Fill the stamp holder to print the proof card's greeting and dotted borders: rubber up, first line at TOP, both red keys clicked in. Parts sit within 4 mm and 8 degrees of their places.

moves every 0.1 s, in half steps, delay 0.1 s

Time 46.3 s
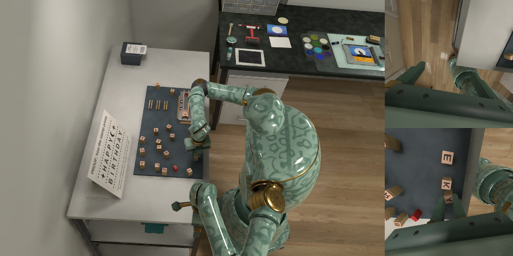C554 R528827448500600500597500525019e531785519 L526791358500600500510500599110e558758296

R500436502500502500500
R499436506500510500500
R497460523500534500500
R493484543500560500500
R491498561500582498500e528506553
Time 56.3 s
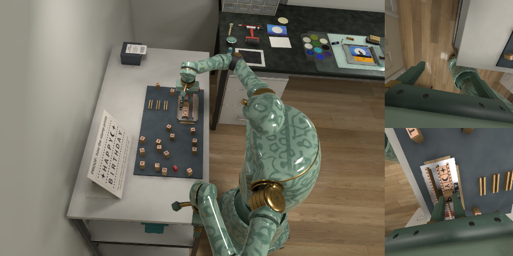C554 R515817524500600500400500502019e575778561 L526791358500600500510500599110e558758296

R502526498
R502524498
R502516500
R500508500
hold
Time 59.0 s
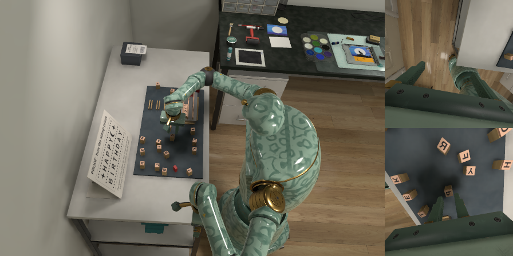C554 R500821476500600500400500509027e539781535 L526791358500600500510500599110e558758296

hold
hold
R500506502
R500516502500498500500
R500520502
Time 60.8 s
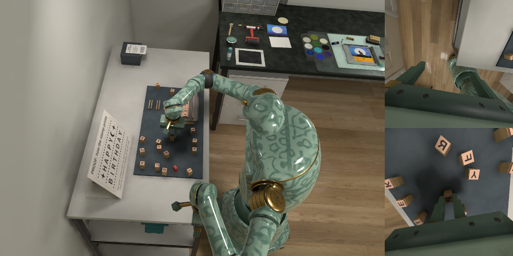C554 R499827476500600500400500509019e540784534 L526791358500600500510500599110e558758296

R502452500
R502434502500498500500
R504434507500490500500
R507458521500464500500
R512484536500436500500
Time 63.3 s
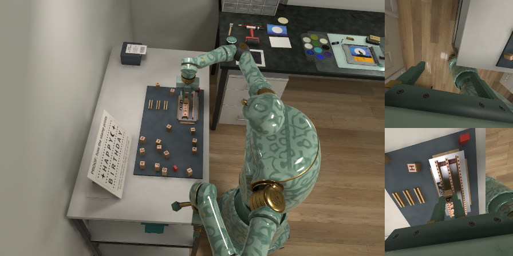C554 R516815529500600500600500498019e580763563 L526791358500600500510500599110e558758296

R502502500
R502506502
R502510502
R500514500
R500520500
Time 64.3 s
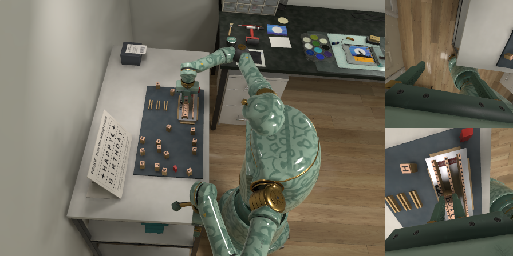C554 R516823529500600500600500498019e579766563 L526791358500600500510500599110e558758296

hold
hold
hold
R500500498500500500510
R500500498500500500508
hold
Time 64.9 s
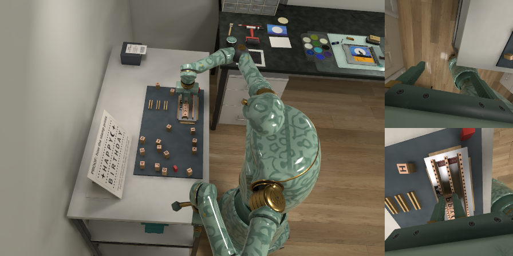C554 R516824528500600500600500498020e579766563 L526791358500600500510500599110e558758296

hold
hold
hold
R500486500
R500474498500504500500
R495470487500520500500
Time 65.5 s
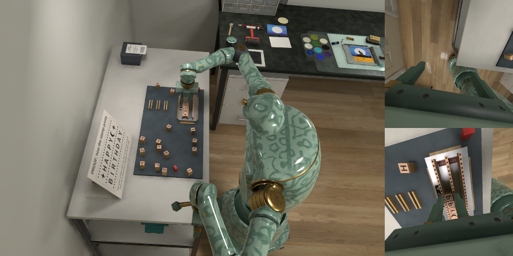C554 R515822528500600500600500498027e579766563 L526791358500600500510500599110e558758296

R488478472500540500500
R477488454500566500500
R468496442498586500500
R467500436498596500500
R467500434500600500500e438504471
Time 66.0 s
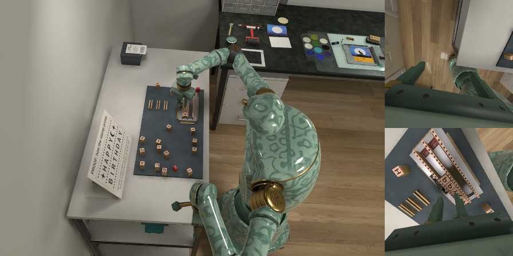C554 R510819518500600500585500447027e571765560 L526791358500600500510500599110e558758296

R466498432500602500500e440502469
R464498432498602500500
R465498434498600500500
R467500434500600500500
R467506436500596500500
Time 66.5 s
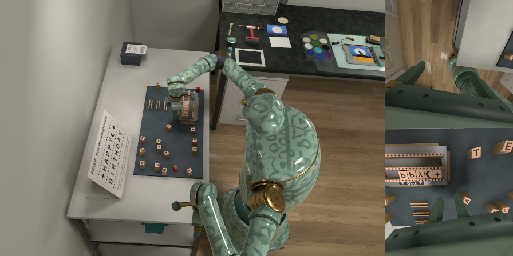C554 R501819501500600500510500401027e555767551 L526791358500600500510500599110e558758296

R470510441500588500500
R479512460498562500500
R489512478498534500500
R496508493500514500500
hold
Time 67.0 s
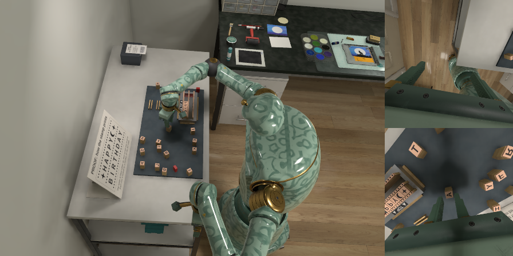C554 R495822489500600500454500411027e545772542 L526791358500600500510500599110e558758296

hold
R502498500
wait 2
R502508500
R502516502
R500520502
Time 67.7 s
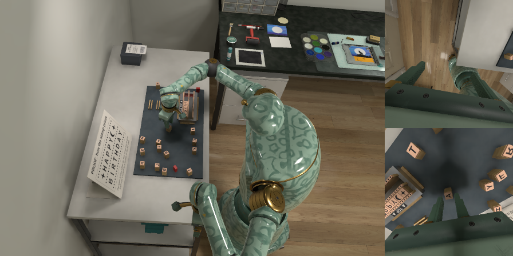C554 R495823489500600500454500411027e544772542 L526791358500600500510500599110e558758296

R500520500
R500514500
R502508500
R502504500
hold
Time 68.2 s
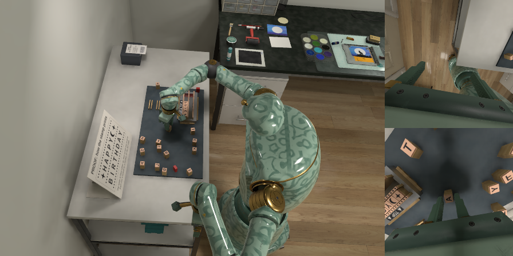C554 R495827489500600500454500411027e544774542 L526791358500600500510500599110e558758296

hold
R500498500500500502473
hold
hold
hold
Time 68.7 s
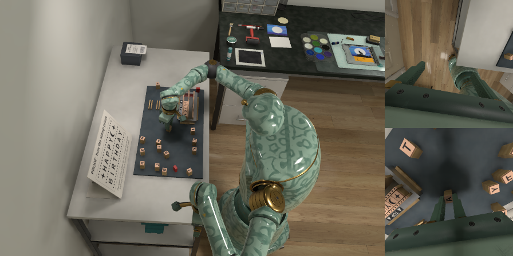C554 R495827489500600500454500411019e544775542 L526791358500600500510500599110e558758296

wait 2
R502476502
R502452502
R502434502500496500500
R506434507500488498500
R514458528500464498500
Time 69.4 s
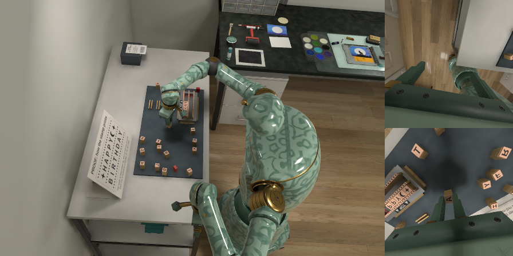C554 R495817490499600500456500410019e545770542 L526791358500600500510500599110e558758296

R524484550500436500500
R534498570500412502500
R541498581500394502500
R542498587500386500500
R542500587502386500500
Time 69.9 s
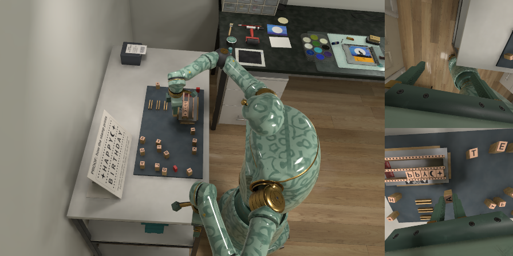C554 R503813506499600500526500403019e556764552 L526791358500600501510499599110e558758296

R542500587502384500500
R542500585502386500500
R539502583502390500500
R536506576500400500500
R526508553500428500500
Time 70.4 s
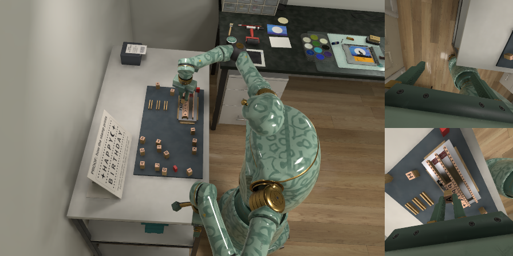C554 R513814528500600500595500470019e575762561 L526791358500600501510499599110e558758296

R515508529502458500500
R507504511502482500500
hold
hold
R500498500
hold
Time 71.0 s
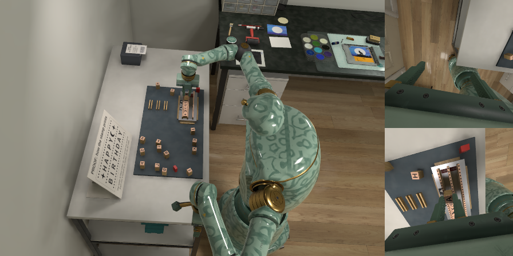C554 R516815534500600500600500497019e582763564 L526791358500600500510500599110e558758296

R500504500
R502510500
R502516500
R500520500
R500526500
R500530500
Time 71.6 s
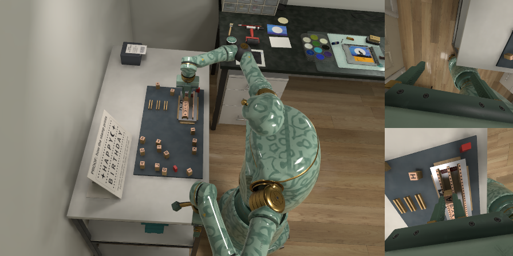C554 R516818534500600500600500497019e582764564 L526791358500600500510500599110e558758296

R500526498
R500516498
R500508500
hold
hold
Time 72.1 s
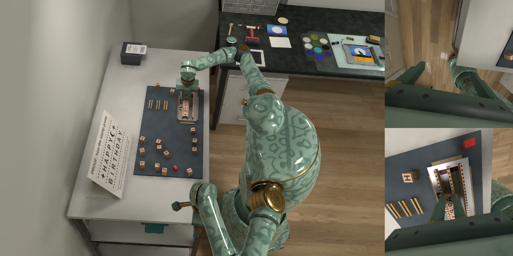C554 R516824533500600500600500497019e581766564 L526791358500600500510500599110e558758296

R500498500
R500498500500500500510
R500498500500500500508
hold
hold
hold
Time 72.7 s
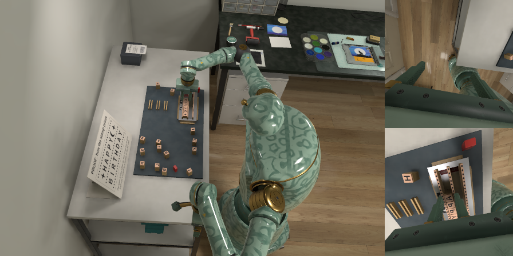C554 R516824533500600500600500498027e581766564 L526791358500600500510500599110e558758296

hold
R500486500
R497474505500502502500
R478472521500508502500
R454480541500516500500
R428494561500526498500
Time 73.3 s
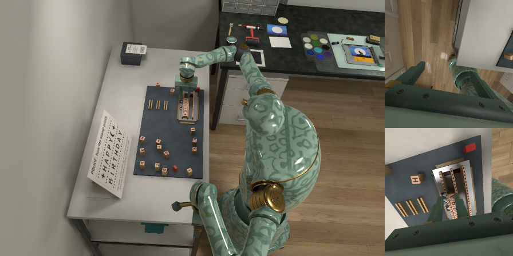C554 R513820536499600500600501494027e581765563 L526791358500600500510500599110e558758296

R416506574500530500500
R434512560500524502500
R461512537500514502500
R483508516502506502500
hold
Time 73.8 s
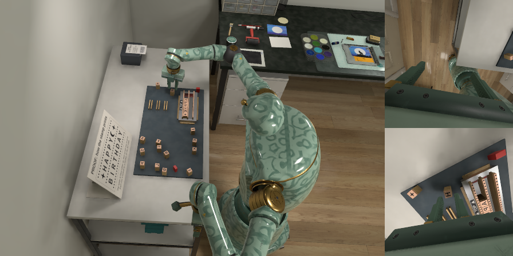C554 R497821550500600499597500475027e569764559 L526791358500600500510500599110e558758296

hold
hold
R502508502500498500500
R502516502500496500500
R502520502500496500500
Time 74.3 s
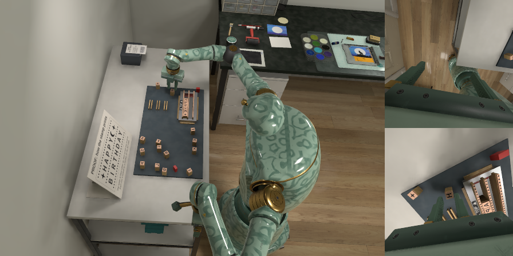C554 R497823550500600500597500475027e569765559 L526791358500600500510500599110e558758296

R502516500
R502514500
R500508500
R500504500
hold
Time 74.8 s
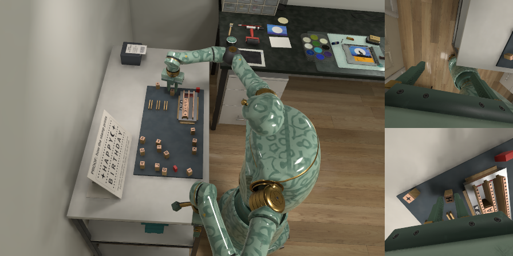C554 R497827551500600500597500477027e569767559 L526791358500600500510500599110e558758296

hold
R502498500500500500473
hold
hold
hold
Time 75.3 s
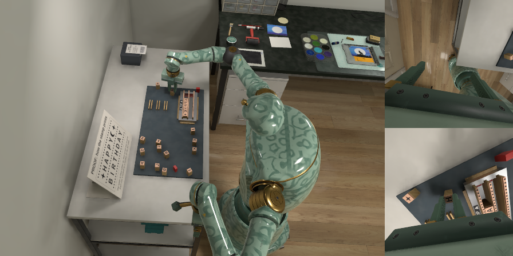C554 R497827551500600500597500477019e569767559 L526791358500600500510500599110e558758296

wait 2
R502476500
R502452500
R503434497500498500500
R511434493500496500500
R531456481500490500500
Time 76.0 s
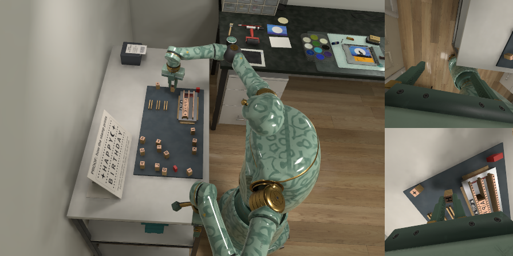C554 R498817550500600500597500478019e569764559 L526791358500600500510500599110e558758296

R556484465500484500500
R574500455500478500500
R579506451500476498500
R561508462500480498500
R536508478498488498500
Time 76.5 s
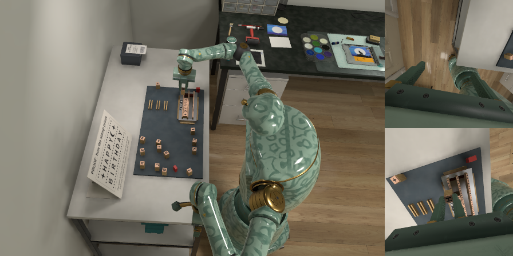C554 R513814540499600501600501494019e580763563 L526791358500600500510500599110e558758296

R516506490
hold
hold
hold
R500506500
R500512500
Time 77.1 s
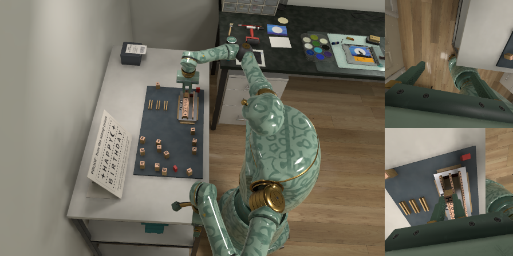C554 R516815539500600500600500497019e584764564 L526791358500600500510500599110e558758296

R500518500
R500520500
R500526500e500500500
R502530500
R502524500
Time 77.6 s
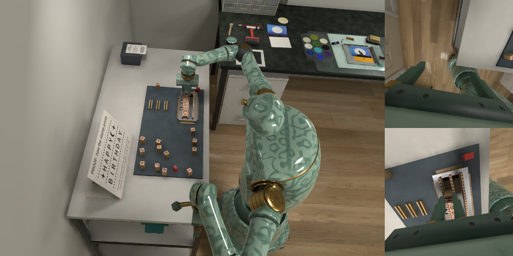C554 R516821539500600500600500497019e584765564 L526791358500600500510500599110e558758296

R502518500
hold
hold
hold
R500500500502500500510
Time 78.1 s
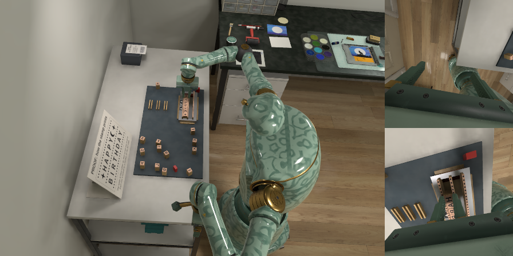C554 R516824538500600499600500497019e584766564 L526791358500600500510500599110e558758296

R500500500502500500508
R502500500500500500500
hold
hold
hold
R500486500
